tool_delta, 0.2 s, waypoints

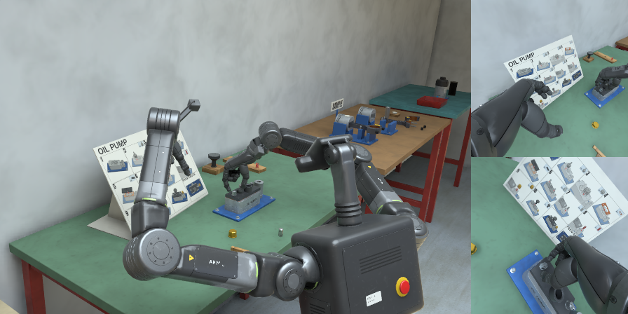R 29 625 1465, 1 100 0, -98 1 19, 13, tips 15 27 125, 15 66 125, 7 43 74, -10 40 66, -21 39 60. L -136 455 1200, 38 86 33, 66 -1 -75, 70, tips 15 -4 125, 24 -89 126, 6 -89 126, -10 -40 66, -22 -39 60. Base. Camera 714, 2 33 94, 100 -5 0

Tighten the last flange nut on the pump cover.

R499500496500500500501t500500500i500500500r500500500l500500500 L500500500500500500501t500501500i500500500m500500500r500500500l501499500 B500500500
